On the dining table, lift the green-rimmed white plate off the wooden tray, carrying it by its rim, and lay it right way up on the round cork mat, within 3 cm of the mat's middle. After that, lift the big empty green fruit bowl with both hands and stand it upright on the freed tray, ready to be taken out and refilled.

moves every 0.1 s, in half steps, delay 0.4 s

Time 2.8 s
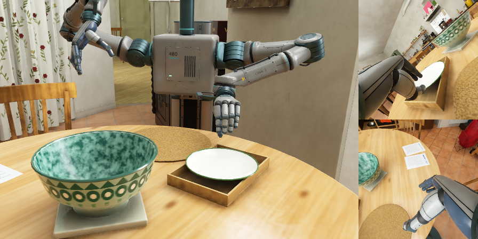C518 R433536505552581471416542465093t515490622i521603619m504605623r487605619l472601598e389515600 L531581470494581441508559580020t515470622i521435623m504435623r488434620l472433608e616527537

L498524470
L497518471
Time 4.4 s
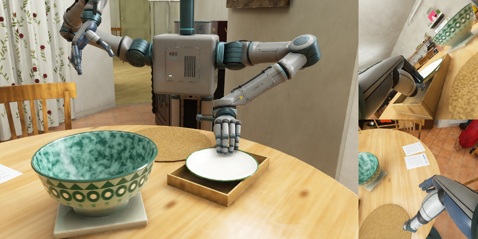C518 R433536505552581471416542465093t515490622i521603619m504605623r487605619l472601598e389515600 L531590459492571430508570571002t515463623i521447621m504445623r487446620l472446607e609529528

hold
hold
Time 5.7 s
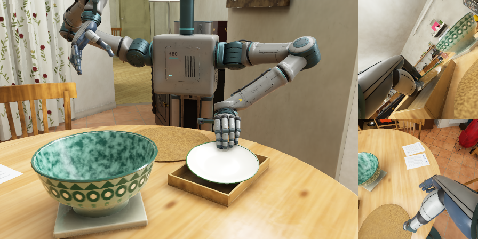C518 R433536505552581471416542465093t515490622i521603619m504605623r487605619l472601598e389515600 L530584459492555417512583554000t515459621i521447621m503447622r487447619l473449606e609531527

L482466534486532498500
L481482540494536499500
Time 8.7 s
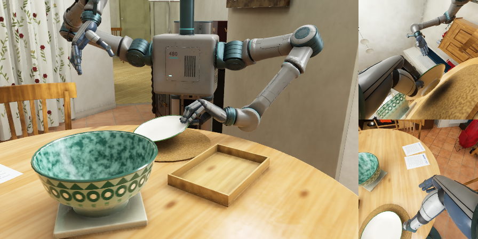C518 R433536505552581471416542465093t515490622i521603619m504605623r487605619l472601598e389515600 L506584502416550479551586498000t516459621i521446621m503448622r488448619l472450606e612520534

L506518501505498489500t501462475i498525486r500502499
L502512500503498492500i498525487m501510495
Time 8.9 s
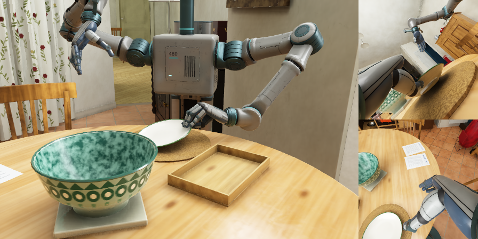C518 R433536505552580471416542465093t515490622i521603619m504605623r487605619l472601598e389515600 L507587502420556480557582502000t516459621i521446621m503448622r488449619l472450606e612519535

L502506502503500494500
hold
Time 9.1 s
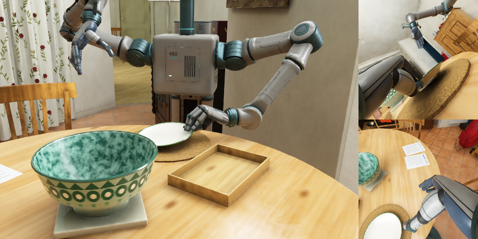C518 R433536505552580471416542465093t515490622i521603619m504605623r487605619l472601598e389515600 L508590503423561481561579506000t515460621i521448620m504448622r488449619l472450606e611517534

L500500500
Li498524487m501509495r500501500
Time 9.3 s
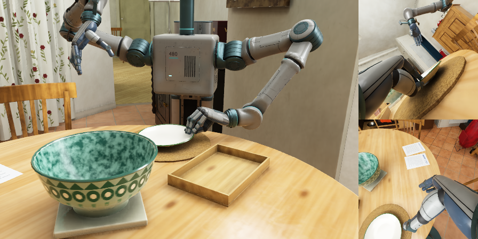C518 R433536505552580471416542465093t515490622i521603619m504605623r487605619l472601598e389515600 L508592503426564481564577507000t515460622i521448620m504448622r488449618l472450606e611517534

Lt501469482i499518491m500507496
L500498500t499489496i500506498m500502499r500501500
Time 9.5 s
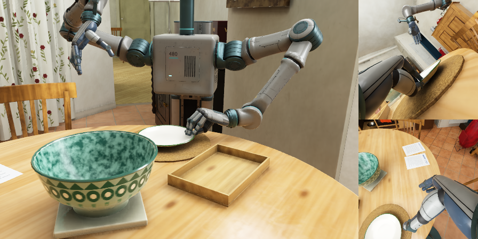C518 R433536505552581471416542465093t515490622i521603619m504605623r487605619l472601598e389515600 L509592503426565482565576508000t515460622i521449620m504448622r488449618l472450606e610516534

Lt500501500i500499500m499499500r500499500l500499500
L502498502t500503500i500497501m500497500r500496500l500497501
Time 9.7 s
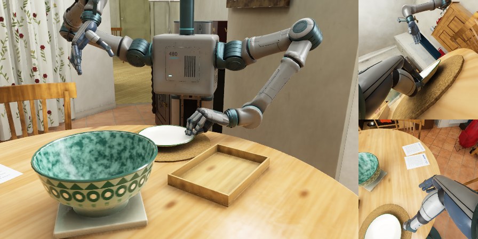C518 R433536505552581471416542465093t515490622i521603619m504605623r487605619l472601598e389515600 L509592503427565482565575508000t515460622i521448620m505448622r488449619l472450606e610516534

L506498503t500504499i500495501m500495500r500494500l500495501
L512496503t500508499i500488503m500489501r500490500l500486502
L520496504t500506500i500490502m500491501r500491500l500489501
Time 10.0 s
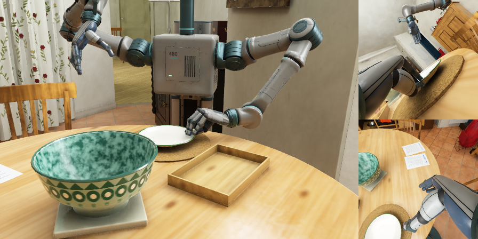C518 R433536505552581471416542465093t515490622i521603619m504605623r487605619l472601598e389515600 L509592503427565482565575508000t515462623i521448620m504447622r488448619l473450606e610516534

L527492507t500503500i500494501
L531484508r500497501l500495500
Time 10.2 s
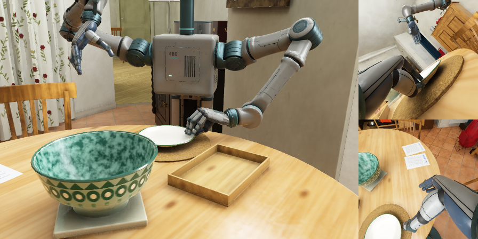C518 R433536505552580471416542465093t515490622i521603619m504605623r487605619l472601598e389515600 L509592503427566482565575508004t515464622i521445621m504445622r488445619l473448607e611515535

L527472507
L520464504e500464530
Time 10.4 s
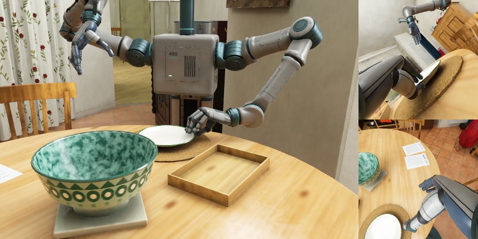C518 R433536505552580471416542465093t515490622i521603619m504605623r487605619l472601598e389515600 L511592504427565482565575508017t515469622i521437623m504438623r488439619l473438608e611514536

L510460501
L504464498
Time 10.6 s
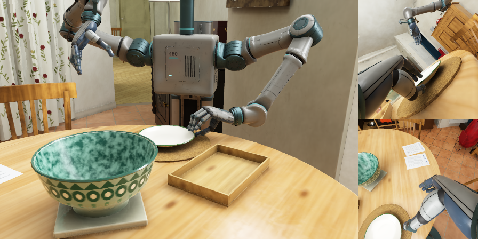C518 R433536505552580471416542465093t515490622i521603619m504605623r487605619l472601598e389515600 L515590504427565482565575508019t515470622i521436623m504436623r488436619l473436608e612511539

L500478500
hold
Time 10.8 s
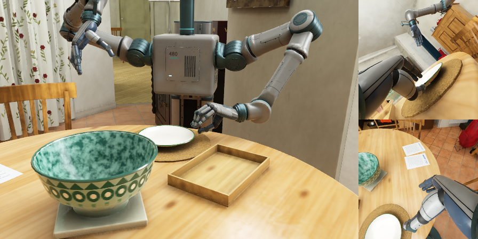C518 R433536505552580471416542465093t515490622i521603619m504605623r487605619l472601598e389515600 L517586505427565482565575508019t515469622i521436623m504436623r488436620l473434608e612507542

hold
hold
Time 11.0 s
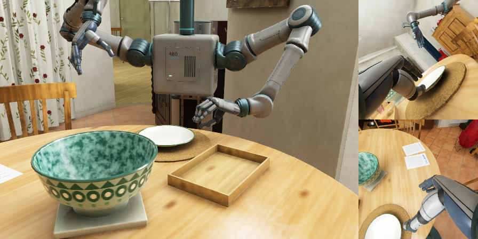C518 R433536505552580471416542465093t515490622i521603619m504605623r487605619l472601598e389515600 L518582505427566482566575508019t515469622i521436623m504436623r488436620l473434608e611503544

R490502485495494509500t500512500i500489503m500488500r500488500l500492504 L495492487498498498500t500510500i500490500m500490500r500490500l500490500
R480506465490488519500 L489482473495498495500
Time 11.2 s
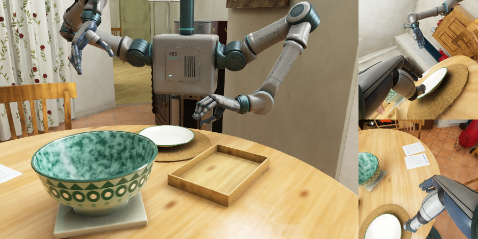C518 R433536505552580471416542465093t515490622i521603619m504605623r487605619l472601598e389515600 L517581505427566482565575508019t515469622i521436623m504436623r488436620l473434608e611502545

R472508450485484526500t500511500i500490503m500489500r500490499l500492504 L485474460493496493500t500508500
R467506440482480532500t500512500i500491502m500489500r500490499l501494503 L484470450491496493500
R468502432479474538500t500511500i500484501m500488500r500489500l501493503 L481466441489496493500
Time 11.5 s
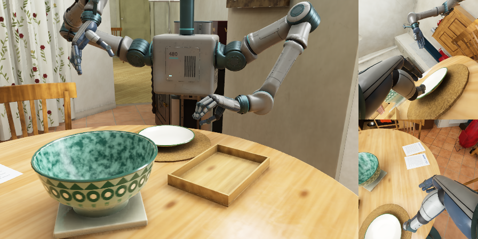C518 R433536504551581471416541464093t515491622i521603619m504605623r487605620l472601599e389515600 L517581505427566482566575508019t515470622i521436623m504436623r488435620l473433608e610502545

R470500428477472540500t500509500i500488501m500488500r500487500l501491503 L479466437487494490500e483486492
R474498428477472540500t500506500i500490500m500488500r500488500l500489503 L479468435487492490500e481486490
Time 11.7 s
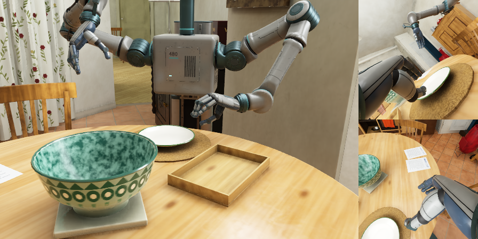C518 R430537500546584470415532458079t515500622i521594622m504595623r488594620l472595602e389514598 L516579501428567480567574507035t515478622i521427623m504427623r487427620l473425608e608500545

R478496429477472542500t500505500i500494500m500495500r500495500l500490502 L480468433485492490500e475484487
R484494430477470542500t500505500m500495500r500496500l500495501 L482470433485494490500e472486485
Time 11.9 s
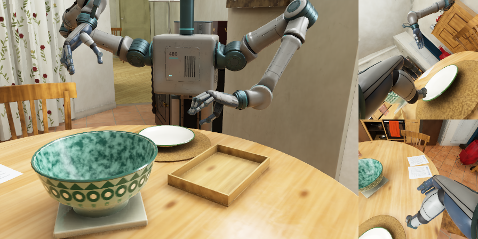C518 R426537493537587468416518449067t515507622i521589623m504588623r488589619l472591604e390513596 L514575495431568476569572505038t515479622i521426623m504426623r487426620l473424607e606497544

R490494430477470540500t500506500l500497501 L482472433485494490500e470486484
R496494433479470540500t501506499i500494499m500495499r500498500 L482474433485492490500e468488482
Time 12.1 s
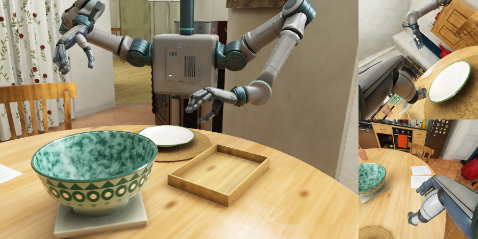C518 R422537485528589465420501439053t515512622i521579623m504581623r488581619l473585606e390512593 L512572488434569471572570504038t515479622i521426623m504426623r487426620l473424607e604496542

R500494436479468540500t500501500i500500499m500499500 L482476431485492488500e466490480
R505494438479468540500t500502499i500499499 L482478429487494488500e464492478
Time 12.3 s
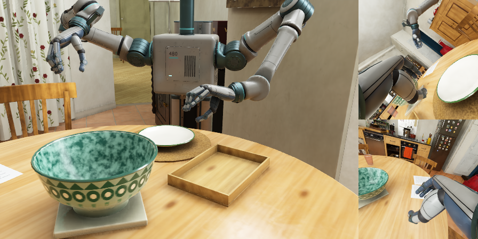C518 R420537477518590460429484432045t515515622i521575623m504576623r488577619l472578607e391512591 L509568481437570466574567502038t515479622i521426623m504426623r487426620l473424607e600494541

R511498439481468540500t499500500i500503500 L480482429487494490500e463496475
R515502441483468540500t500501500m500501500 L480488429485492490500e463500473
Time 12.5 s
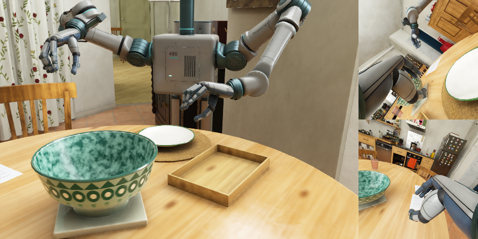C518 R418536469509589455441469426040t515519622i521574623m504574623r488576619l472577607e391512588 L508565473441571461577564500038t515479622i521426623m504426623r487426620l473424607e596493539

R519504444483466540500 L482490429485492490500e461504473
R522508446485464541500 L482490427485494490500e459506471
